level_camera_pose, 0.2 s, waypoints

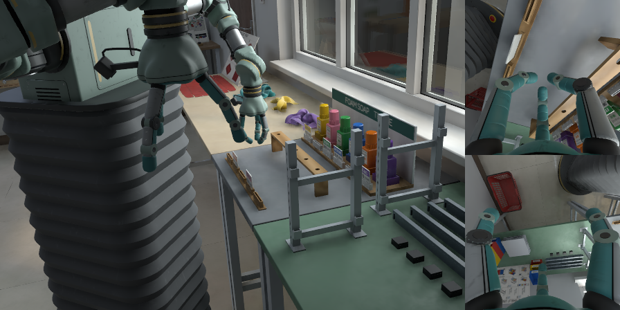R -94 220 625, 0 100 0, 43 0 90, 142, tips 0 -82 147, 71 41 147, -71 41 147. L 29 524 1437, 0 100 0, 29 0 96, 20, tips 0 18 147, 16 -9 146, -16 -9 147. Base. Camera 620, -3 37 93, 100 9 0
R477555406500600500543500590142t500500500i500500500m500500500 L507631609500600500529500596020t500500500i500500500m500500500 B500500500

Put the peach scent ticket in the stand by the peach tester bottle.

L494632608499600500528501596020m500500499
